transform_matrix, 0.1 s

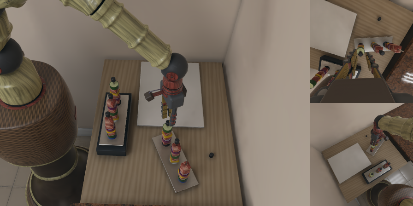R 586 -183 211, 1 0 -100, 23 -97 0, 30. Base. Camera 439 -770 1138, 9 58 -81, 99 -13 1
matrix: 0.973 0.229 0.007 0.586 0.229 -0.973 -0.001 -0.183 0.006 0.003 -1.000 0.211; gripper: 0.030
base: 0.000 0.000 0.000

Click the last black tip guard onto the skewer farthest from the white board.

matrix: 0.974 0.228 0.004 0.615 0.228 -0.974 0.000 -0.196 0.004 0.001 -1.000 0.226
